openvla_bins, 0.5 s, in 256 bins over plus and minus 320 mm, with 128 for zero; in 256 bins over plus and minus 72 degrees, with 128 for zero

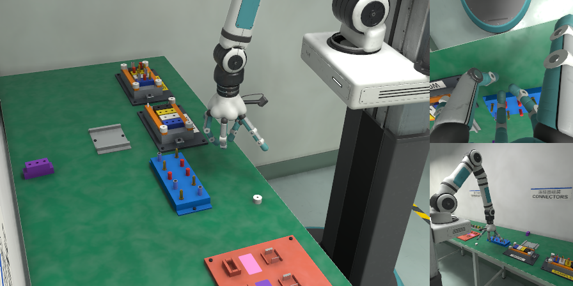R 28 -8 1500, -4 84 54, -70 36 -61, 28, tips 0 -22 146, 113 -37 129, 14 18 146, -13 18 146, -113 -37 129. Base. Camera 884, 3 -85 -53

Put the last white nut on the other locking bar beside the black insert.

153 155 94 131 64 87 46 128 128 128 128 128 128 128 128 128 128 128 128 128 128 128 128 128 128
